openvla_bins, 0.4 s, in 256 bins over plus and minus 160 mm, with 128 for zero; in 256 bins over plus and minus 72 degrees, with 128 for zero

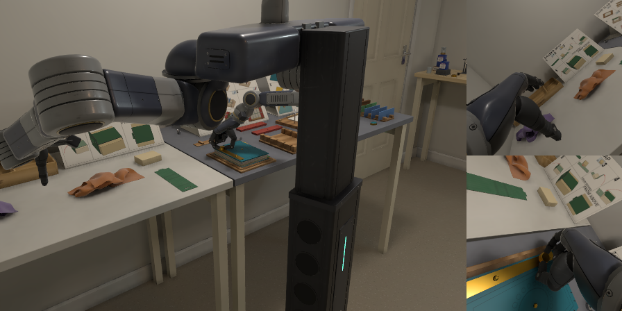R -43 -22 1509, -2 92 38, -99 -8 14, 7, tips 18 31 106, 18 62 109, 6 45 63, -10 42 56, -22 41 51. L -472 14 948, -18 59 79, 31 79 -52, 96, tips 15 12 123, 21 -106 124, 4 -106 125, -13 -107 122, -28 -104 102. Base. Camera 583, -2 -93 -38

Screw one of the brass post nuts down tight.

128 128 128 129 181 150 0 128 128 128 128 128 128 128 128 128 128 128 128 128 128 128 128 128 128 128 128 128 255 128 128 128 128 128 128 128 128 128 128 128 128 128 128 128 128 128 128
